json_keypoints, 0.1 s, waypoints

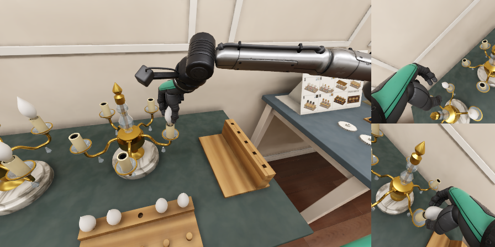R 513 -73 246, 0 2 -100, 96 28 0, 33, tips 14 23 124, 24 70 125, 6 70 126, -10 43 56, -22 41 51. L 536 329 462, -1 -1 -100, -98 20 1, 35, tips 15 -22 125, 23 -72 126, 7 -72 125, -10 -40 66, -22 -39 59. Base. Head -14 32. Camera 153 -22 521, 73 -21 -65, -25 -97 4
{"right": {"points": [513.7, -75.1, 366.1, 488.2, -80.0, 246.1, 538.8, -65.3, 246.3], "thumb": [13.6, 22.7, 124.4], "index": [23.7, 70.2, 125.2], "middle": [5.5, 70.3, 125.5], "ring": [-10.0, 42.8, 56.0], "little": [-21.8, 41.4, 50.8]}, "left": {"points": [537.2, 330.8, 581.7, 509.4, 334.8, 461.9, 563.0, 324.1, 461.6], "thumb": [15.4, -22.1, 124.7], "index": [23.5, -72.1, 125.6], "middle": [6.5, -71.6, 125.1], "ring": [-10.0, -40.3, 65.7], "little": [-21.7, -38.9, 59.3]}, "base": [0.0, 0.0, 0.000], "head": [-0.251, 0.556]}

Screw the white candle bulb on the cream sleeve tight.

{"right": {"points": [514.0, -76.3, 366.4, 490.6, -88.7, 246.0, 539.0, -58.8, 246.9], "thumb": [13.5, 20.0, 124.4], "index": [23.7, 73.5, 125.2], "middle": [5.5, 73.2, 125.5], "ring": [-10.1, 43.0, 55.9], "little": [-21.4, 41.4, 50.7]}, "left": {"points": [537.7, 330.2, 581.4, 510.5, 334.2, 461.6, 563.0, 323.7, 461.2], "thumb": [15.5, -22.7, 124.5], "index": [24.4, -72.2, 125.6], "middle": [6.5, -71.6, 125.0], "ring": [-10.0, -40.2, 65.6], "little": [-21.0, -39.8, 58.7]}, "base": [-0.1, -0.2, 0.000], "head": [-0.247, 0.556]}
